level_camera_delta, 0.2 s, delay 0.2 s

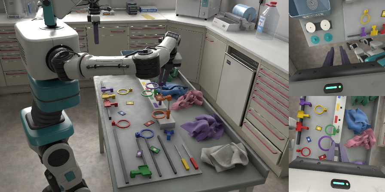R 106 559 1148, -9 94 33, 97 0 25, 15. L -281 483 1542, 0 100 0, 24 0 -97, 24. Base. Camera 738, 2 49 87, 100 -3 0

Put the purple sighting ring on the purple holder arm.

R500515500501500499485 B500500500
